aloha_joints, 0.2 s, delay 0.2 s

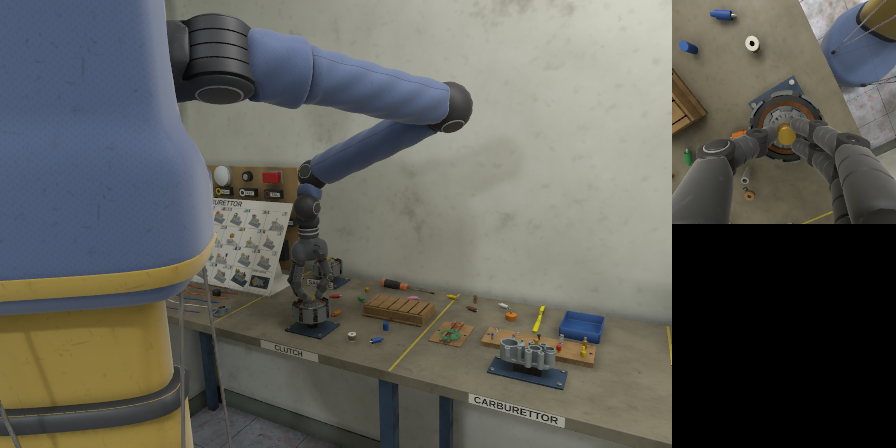R joints 70 66 -104 122 -66 -24 32, 506 -392 110, 1 0 -100, -34 94 -1, 16, tips 0 -19 177, 15 17 178, -15 21 178. Torso joints 929. Base. Camera -862 -371 632, 97 -7 -22, -8 -100 -4
[1.228, 1.154, -1.812, 2.121, -1.151, -0.414, 0.553, 0.10, 0.000, -0.019, 0.177, 0.015, 0.017, 0.178, -0.015, 0.021, 0.178, 0.929, 0.000, 0.000, 0.000]

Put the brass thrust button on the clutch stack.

[1.228, 1.154, -1.812, 2.121, -1.151, -0.414, 0.553, 0.18, 0.000, -0.026, 0.176, 0.015, 0.025, 0.178, -0.015, 0.027, 0.178, 0.929, 0.000, 0.000, 0.000]
